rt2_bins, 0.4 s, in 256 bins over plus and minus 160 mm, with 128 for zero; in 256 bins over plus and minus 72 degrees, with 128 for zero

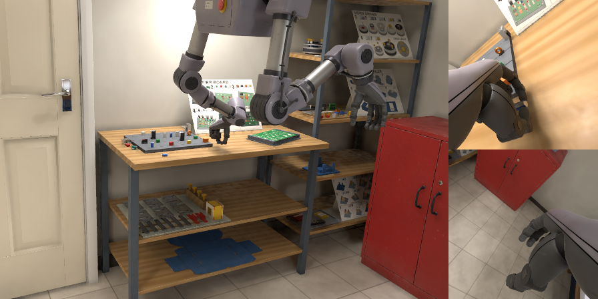R 313 -288 283, -21 -5 -98, 98 0 -21, 60, tips 15 9 125, 24 84 126, 5 84 125, -14 85 122, -36 84 110. L 234 472 21, -5 -1 -100, 18 -98 0, 2, tips 15 -34 109, 22 -57 110, 5 -44 66, -12 -41 59, -27 -39 54. Base. Camera -774 -1264 564, 49 83 -27, 87 -50 6

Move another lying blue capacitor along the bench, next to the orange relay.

0 128 128 128 128 128 128 95 128 128 128 128 128 128 128 128 128 128 128 128 128 128 128 129 129 121 128 128 128 255 128 128 128 128 128 128 128 128 128 128 128 128 128 128 128 128 128 128
